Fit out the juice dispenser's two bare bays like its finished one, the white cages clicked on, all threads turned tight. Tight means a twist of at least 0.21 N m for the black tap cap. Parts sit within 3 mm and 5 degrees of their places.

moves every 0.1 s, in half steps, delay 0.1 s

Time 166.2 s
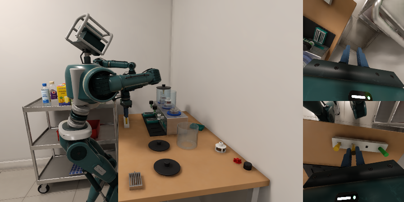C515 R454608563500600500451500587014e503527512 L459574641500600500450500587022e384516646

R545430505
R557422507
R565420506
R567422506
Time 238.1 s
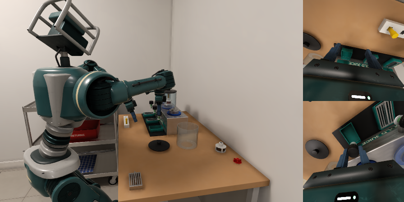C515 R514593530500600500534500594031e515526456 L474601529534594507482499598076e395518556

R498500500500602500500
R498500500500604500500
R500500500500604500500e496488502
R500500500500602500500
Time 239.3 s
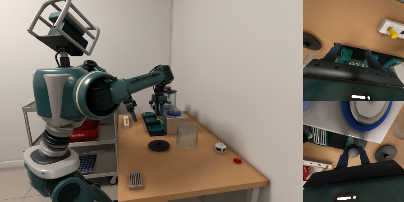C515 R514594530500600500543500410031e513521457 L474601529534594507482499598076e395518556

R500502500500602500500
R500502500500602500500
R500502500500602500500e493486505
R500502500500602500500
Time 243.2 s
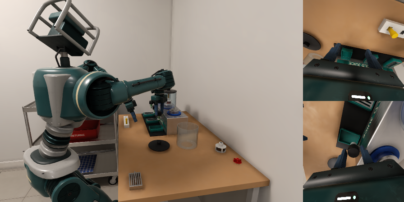C515 R514594530500600500560500580041e515527456 L474601529534594507482499598076e395518556

R500500502502398500500
R500500500500396500500
R500500500500396500500
R500500500500398500500
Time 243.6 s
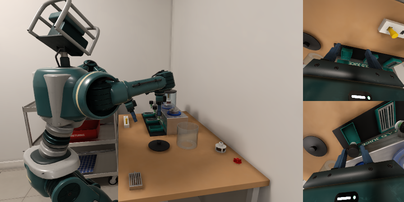C515 R514594530500600500476500597041e515528456 L474601529534594507482499598076e395518556

R500500500500398500500
R500500500500398500500
R500500500500398500500
R500500500500398500500e500500500
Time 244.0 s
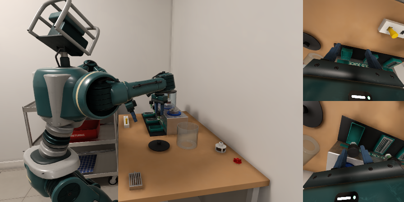C515 R514594530500600500420500560041e516530456 L474601529534594507482499598076e395518556

R500500500500406500479
R500500500500444500500
R500502500500492500500
R500500500500544500500
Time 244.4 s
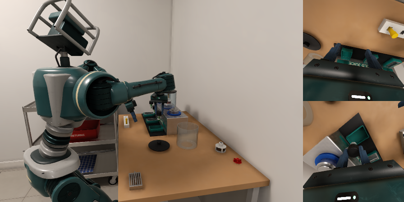C515 R514594530500600500403500523032e516530456 L474601529534594507482499598076e395518556

R500500500500584500500
R500500500500600500500
R500500500500602500500
R500500500500604500500e498490500
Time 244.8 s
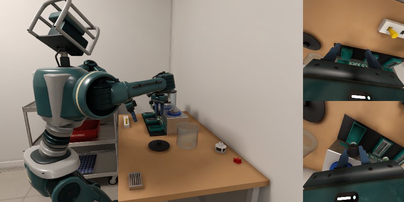C515 R514594530500600500449500586032e516529456 L474601529534594507482499598076e395518556

R500500500500604500500
R500500500500602500500
R498500500500602500500
R498500500500602500500
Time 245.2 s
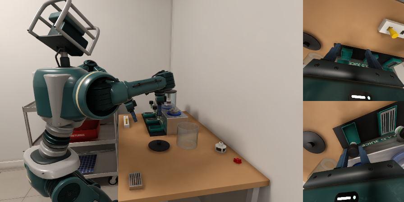C515 R514594530500600500515500599032e515528456 L474601529534594507482499598076e395518556

R498500500500602500500
R500500500500602500500e497488504
R500500500500602500500
R500500500500602500500
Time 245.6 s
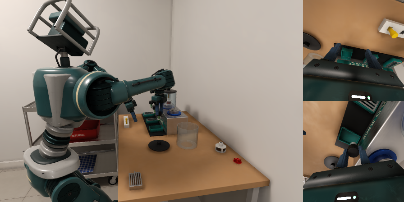C515 R514594530500600500580500560032e515526456 L474601529534594507482499598076e395518556

R500500500500602500500
R500500500500604500500
R500500500500604500500
R500500500498602500500
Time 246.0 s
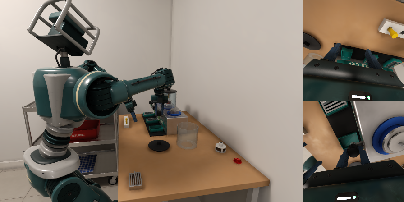C515 R514594530500600500599500486032e514524456 L474601529534594507482499598076e395518556

R500500500498602500500e493488507
R500500500500602500500
R500500500500602500500
R500500500500602500500
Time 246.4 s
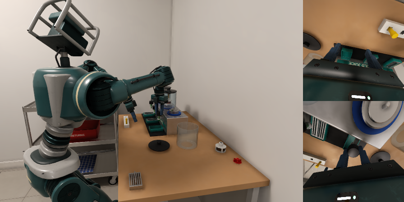C515 R514594530500600500561500420032e514522457 L474601529534594507482499598076e395518556

R500500500500604500500
R500502500500604500500
R500502500500602500500
R500502500500602500500
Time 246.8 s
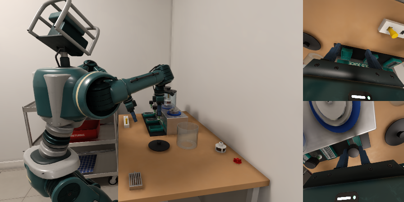C515 R514594530500600500477500403032e513520457 L474601529534594507482499598076e395518556

R500502500498602500500e491484505
R500502500498602500500
R500502500498602500500
R500502500498602500500
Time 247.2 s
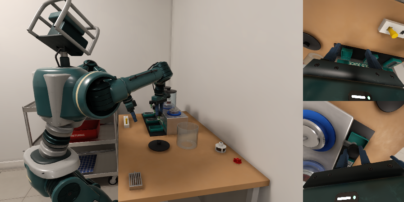C515 R514594530500600501415500447032e511517458 L474601529534594507482499598076e395518556

R500502498498596500500
R500502498498560500500
hold
hold
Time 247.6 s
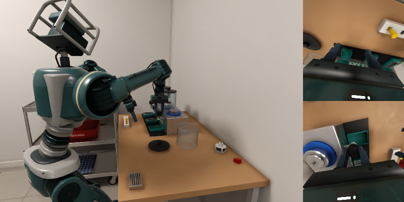C515 R514594530500600501402500481032e510516459 L474601529534594507482499598076e395518556

hold
R500500498498498500510
R500500498500488500500
R500500500500452500500
R500498502500416500500
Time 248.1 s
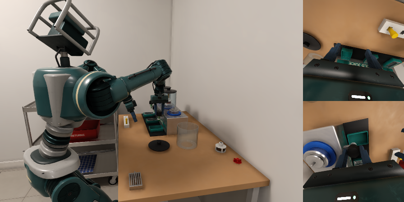C515 R514594530500600501404500472042e511516458 L474601529534594507482499598076e395518556

R500500500498400500500
R500500500500398500500
R500500500500398500500
R500500500500398500500
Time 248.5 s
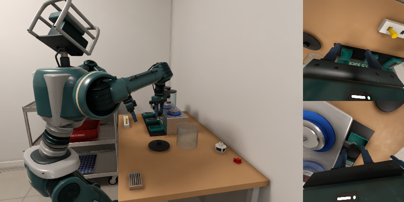C515 R514594530500600500449500414042e512519458 L474601529534594507482499598076e395518556

R500500502500398500500
R502500500500398500500
R500500500500398500500
R500500500500398502500e500502500
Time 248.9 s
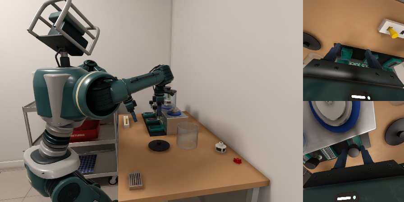C515 R514594530500600500524500403042e513522457 L474601529534594507482499598076e395518556

R500500500500398500500
R500498500500398500500
R500500500500398500500
R500500500500398500500
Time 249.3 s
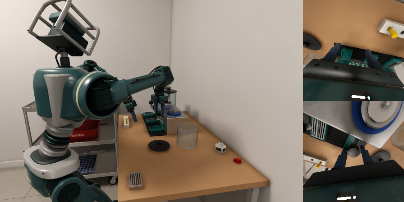C515 R514594530500600500586500448042e514523457 L474601529534594507482499598076e395518556

R500500500500398500500
R500500500500398502500
R500502500500398502500
R500502500500398500500
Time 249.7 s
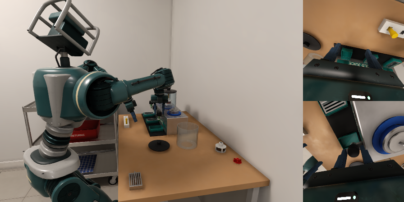C515 R514594530500600500597500523042e515526456 L474601529534594507482499598076e395518556

R500500500500398500500
R500498500500398500500
R500500502502398500500
R500500500500396502500e500502502
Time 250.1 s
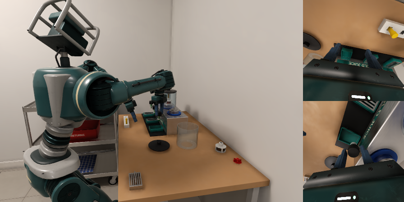C515 R514594530500600500544500590042e515528456 L474601529534594507482499598076e395518556

R500500500500398500500
R500500500500398500500
R500502500500398500500
R500500500500398500500
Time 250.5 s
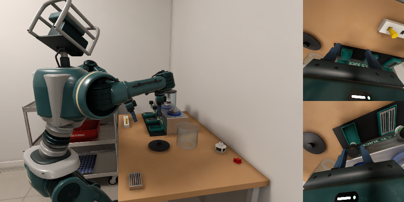C515 R514594530500600500477500597042e515529456 L474601529534594507482499598076e395518556

R500500500500398500500
R500500500500406500479
R500500500500444500500
R500500500500492500500
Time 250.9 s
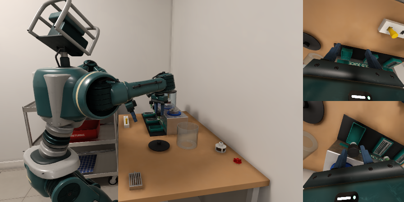C515 R514594530500600500418500557032e516530456 L474601529534594507482499598076e395518556

R500500500500546500500
R500500500500588500500e498492502
R500500500500604500500
R500500500500604500500
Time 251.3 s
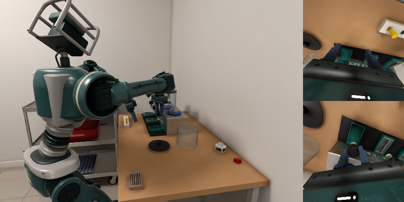C515 R514594530500600500460500591031e515529456 L474601529534594507482499598076e395518556

R500500500500590500500
R500500500500572500500
R500500500500566500500
R500500500500564500500e498490500
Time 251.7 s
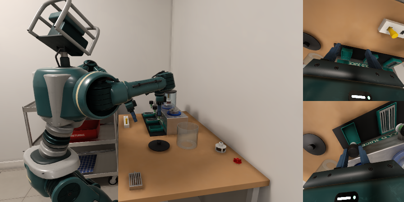C515 R514594530500600500512500599031e515528456 L474601529534594507482499598076e395518556

R500500500500564500500
R500500500500564500500
R500500500500498500500
hold
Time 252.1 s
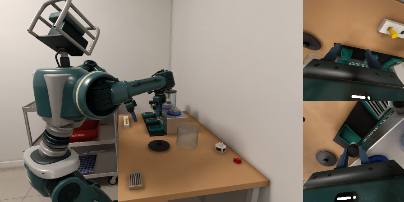C515 R514594530500600500551500586031e515527456 L474601529534594507482499598076e395518556

hold
hold
hold
R500500500500510500500
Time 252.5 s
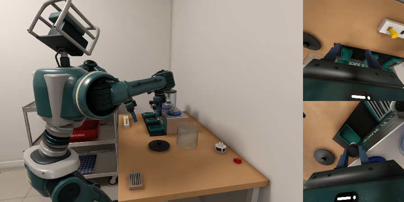C515 R514594530500600500541500591031e515527456 L474601529534594507482499598076e395518556

R500500500500520500500
R500500500500526500500
R500500500500526500500
R500500500500518500500
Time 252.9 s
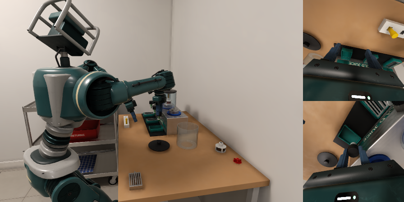C515 R514594530500600500554500584031e515527456 L474601529534594507482499598076e395518556

hold
hold
R500500500500504500519
hold
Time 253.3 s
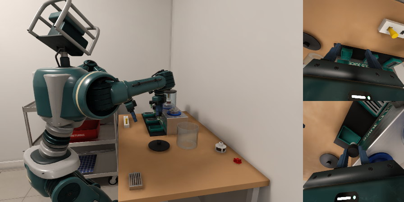C515 R514594530500600500557500582035e515527456 L474601529534594507482499598076e395518556

hold
hold
hold
hold
R500480500
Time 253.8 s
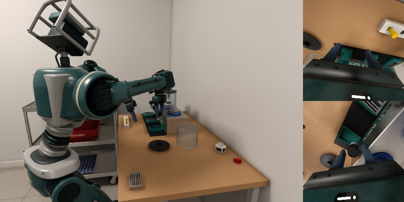C515 R514594530500600500558500582050e515527456 L474601529534594507482499598076e395518556

R502462498
R509458493
R518464482500498500503
R538474463498494498500
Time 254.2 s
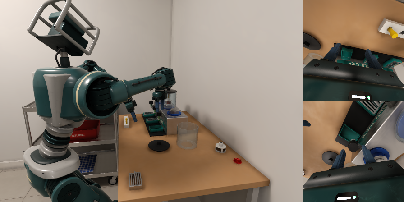C515 R516586528500600500557500582053e516523453 L474601529534594507482499598076e395518556

R558482445498490496500
R568492431498486496500
R574496427498484496500e530490434
R576498426497482494500
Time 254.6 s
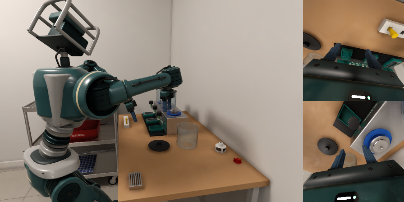C515 R530583514503600499549500587053e523521440 L474601529534594507482499598076e395518556

R576500426495482495500
R576502426495484495500
R576504426497484494500
R574508427497482494500
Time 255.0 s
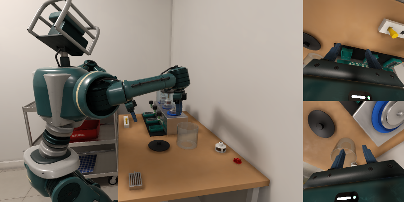C515 R549584495508600497535500594053e527522426 L474601529534594507482499598076e395518556

R574512427497482494500
R574518429497484494500
R574520429499484492500
R574522429499482492500e502506449
